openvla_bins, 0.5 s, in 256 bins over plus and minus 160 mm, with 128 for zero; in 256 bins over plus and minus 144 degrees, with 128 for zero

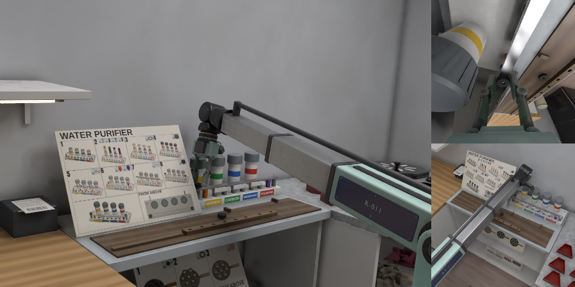R -53 125 1640, -19 98 -7, 87 13 -48, 27. Base. Camera 495, 6 -98 -17

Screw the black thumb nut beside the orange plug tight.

130 129 124 126 168 135 0 128 128 128
